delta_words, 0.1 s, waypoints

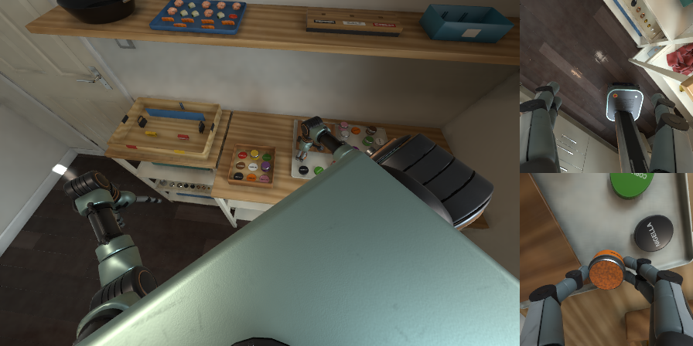R 232 776 541, 6 99 11, -47 12 -87, 45, tips 0 -32 145, 12 31 147, -12 31 147. L -478 678 197, 0 100 0, 82 0 58, 126, tips 0 75 145, 12 -74 147, -12 -74 147. Base. Camera 1687, 0 88 48, 100 0 0

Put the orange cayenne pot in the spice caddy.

R left 59 up 52 near 27 cw 25 close 14t500509498i500492499m500492499 L right 0 tipaway 0 B500500500
